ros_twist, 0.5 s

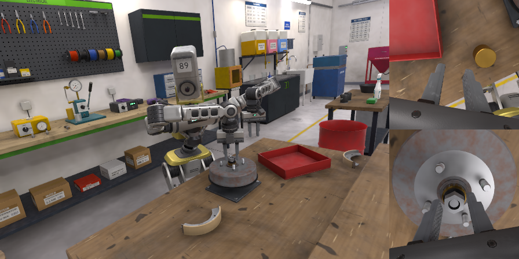R 426 -3 148, 0 0 -100, 59 81 0, 36. L 304 220 171, 1 -1 -100, -44 -90 0, 27. Base. Camera 1226 -518 567, -88 39 -28, 43 90 -10

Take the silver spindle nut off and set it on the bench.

right_twist: {linear: {x: 0.000, y: 0.000, z: 0.000}, angular: {x: 0.00, y: 0.00, z: -0.47}}
right_gripper: {position: 0.000}
left_twist: {linear: {x: 0.000, y: 0.000, z: 0.000}, angular: {x: 0.00, y: 0.00, z: 0.00}}
left_gripper: {position: 0.027}
cmd_vel: {linear: {x: 0.000, y: 0.000}, angular: {z: 0.000}}
